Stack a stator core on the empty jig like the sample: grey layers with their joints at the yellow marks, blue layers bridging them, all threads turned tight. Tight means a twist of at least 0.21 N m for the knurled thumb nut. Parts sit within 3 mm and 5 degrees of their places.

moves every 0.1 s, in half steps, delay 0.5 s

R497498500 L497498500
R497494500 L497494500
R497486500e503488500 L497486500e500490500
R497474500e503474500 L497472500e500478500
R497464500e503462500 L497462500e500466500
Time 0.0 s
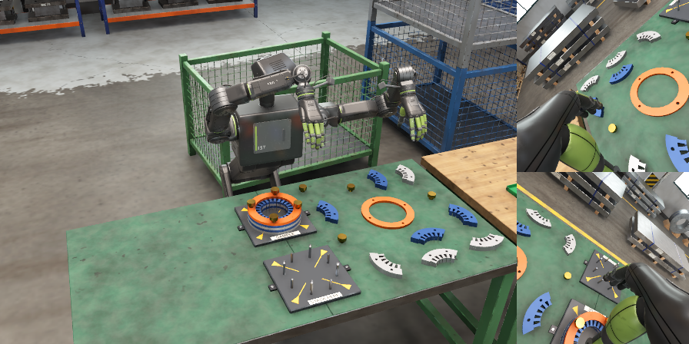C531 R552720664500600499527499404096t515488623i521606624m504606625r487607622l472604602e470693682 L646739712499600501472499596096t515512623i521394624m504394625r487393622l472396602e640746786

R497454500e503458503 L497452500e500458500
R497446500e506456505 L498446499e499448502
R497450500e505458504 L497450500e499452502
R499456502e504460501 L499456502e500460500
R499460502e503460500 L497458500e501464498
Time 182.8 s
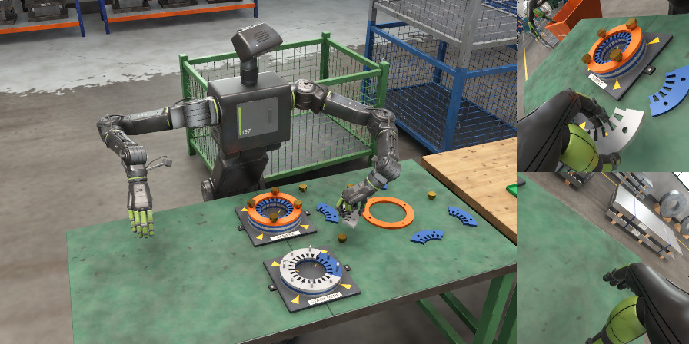C531 R407761591500600500521500402096t515488623i521606624m504606625r487607622l472604602e360720679 L578777624497600503600503503043t516485624i524427626m507427625r490457556l478458551e611723690

B507485496
B503492498
hold
hold
hold
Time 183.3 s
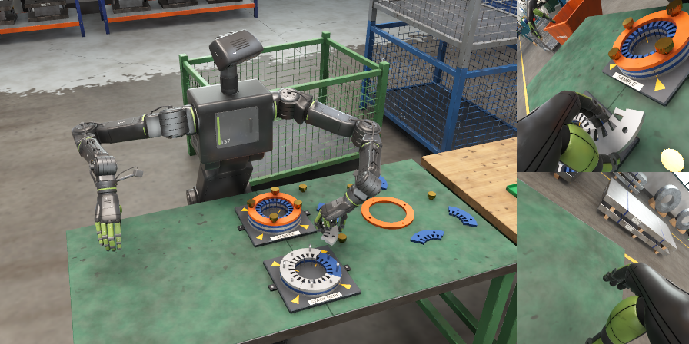C531 R388761577501600500518500402096t515488623i521606624m504606625r487607622l472604602e346720668 L560777605497600503600503500043t516485624i524427626m507427625r490457556l478458551e597723672

L498496499
hold
hold
hold
hold
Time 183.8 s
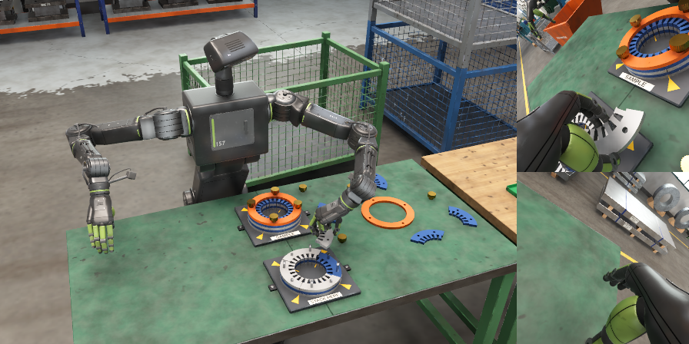C531 R385761576500600499517499401096t515488623i521606624m504606625r487607622l472604602e344720667 L558777603497600502600503500043t516485624i524427626m507427625r490457556l478458551e595723670

hold
hold
L504496483500490500500
L509494463498482499500
L510492448497476497500
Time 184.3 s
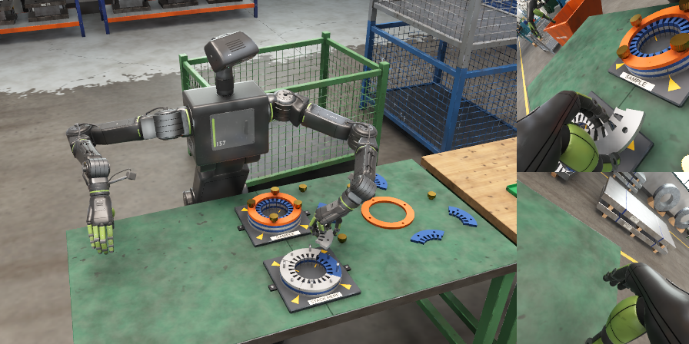C531 R385761576500600500517500401096t515488623i521606624m504606625r487607622l472604602e344720667 L557777602497600503600503499043t516485624i524427626m507427625r490457556l478458551e595723670

L513494442497470497500
L513494440497470497500
L512492444497472497500
L508500460498478499500
L507508477497486500500
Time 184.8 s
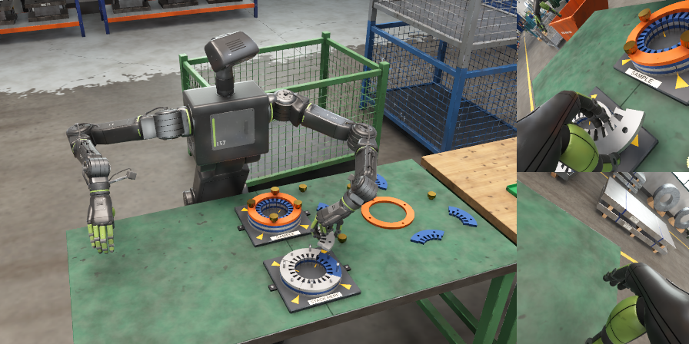C531 R385761576500600500517500401096t515488623i521606624m504606625r487607622l472604602e344720667 L559777597497600502600502509043t516485624i524427626m507427625r490457556l478458551e593723666

L504506493
hold
hold
hold
L497506500502498501500e497498495
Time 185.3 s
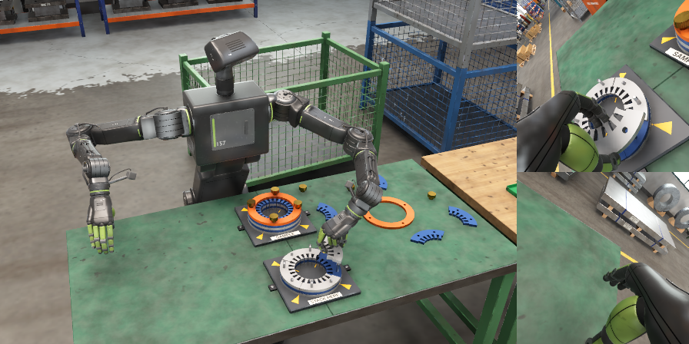C531 R385761576500600500517500401096t515488623i521606624m504606625r487607622l472604602e344720667 L561777582499600501594501533043t516485624i524427626m507427625r490457556l478458551e589724660

L494514500503496503500e495500493
L494508500
hold
hold
hold
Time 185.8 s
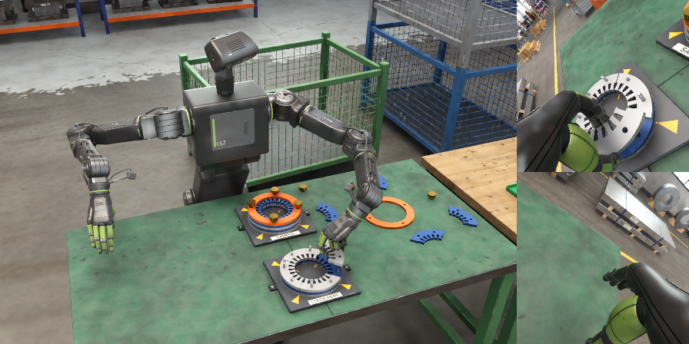C531 R385761576500600500517500401096t515488623i521606624m504606625r487607622l472604602e344720667 L562778582499600500594501534043t516485624i524427626m507427625r490457556l478458551e589724660

hold
L500500503
L500504503502500501500
L500506503
L502506501
L502506501
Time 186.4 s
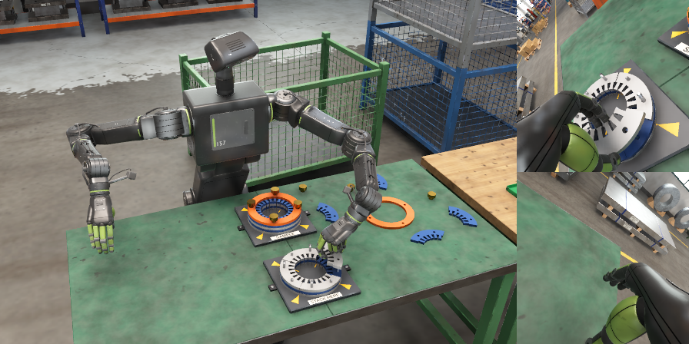C531 R385761576500600500517500401096t515488623i521606624m504606625r487607622l472604602e344720667 L561781581497600501593502536043t516485624i524427626m507427625r490457556l478458551e588724659

L500506503
L500506503
L500506503
L500506503
L502506504
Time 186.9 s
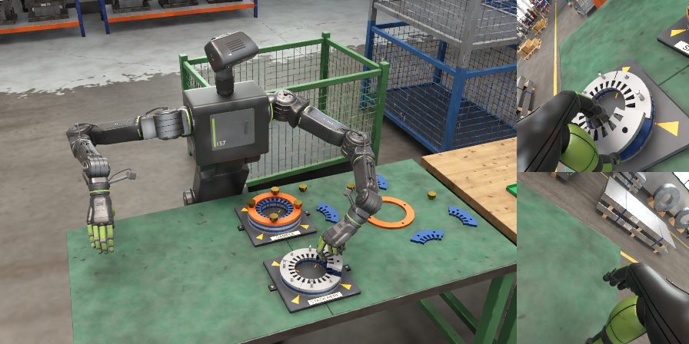C531 R385761576500600500517500401096t515488623i521606624m504606625r487607622l472604602e344720667 L561783581497600502593502536043t516485624i524427626m507427625r490457556l478458551e588725659

L503506503
L502506501
L500506503
L500506503
L500506503
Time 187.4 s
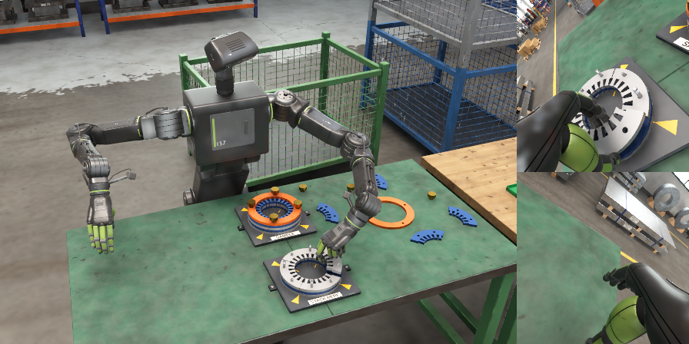C531 R385761576500600500517500401096t515488623i521606624m504606625r487607622l472604602e344720667 L560786581497600502593502536043t516485624i524427626m507427625r490457556l478458551e587727659

L500506503
L500506503
L500504503
hold
hold
